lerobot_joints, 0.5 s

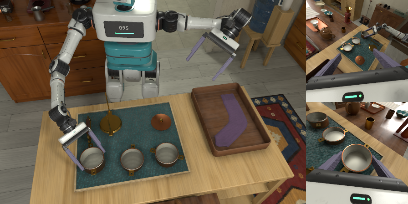R joints 61 19 -49 49 -101 52 -40, 734 -100 58, 49 57 -66, 76 -65 0, 110. L joints 74 87 -36 97 -58 84 -6, 450 373 382, 51 -58 -64, -54 -79 29, 128. Torso joints 330. Base. Camera 1241 199 1086, -64 -3 -77, -5 100 0
{"right_j1.pos": 61.5, "right_j2.pos": 19.3, "right_j3.pos": -48.6, "right_j4.pos": 49.0, "right_j5.pos": -100.8, "right_j6.pos": 52.3, "right_j7.pos": -40.4, "right_grip.pos": 86, "left_j1.pos": 73.6, "left_j2.pos": 86.7, "left_j3.pos": -35.6, "left_j4.pos": 97.2, "left_j5.pos": -57.8, "left_j6.pos": 84.5, "left_j7.pos": -6.4, "left_grip.pos": 100, "t1.pos": 330.0, "forward.pos": 0.0, "left.pos": 0.0, "turn_left.pos": 0.0}

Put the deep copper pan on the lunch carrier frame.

{"right_j1.pos": 64.7, "right_j2.pos": 21.9, "right_j3.pos": -49.4, "right_j4.pos": 55.4, "right_j5.pos": -102.1, "right_j6.pos": 56.2, "right_j7.pos": -33.0, "right_grip.pos": 78, "left_j1.pos": 73.6, "left_j2.pos": 86.7, "left_j3.pos": -35.6, "left_j4.pos": 97.3, "left_j5.pos": -57.7, "left_j6.pos": 84.4, "left_j7.pos": -6.4, "left_grip.pos": 100, "t1.pos": 330.0, "forward.pos": 0.0, "left.pos": 0.0, "turn_left.pos": 0.0}
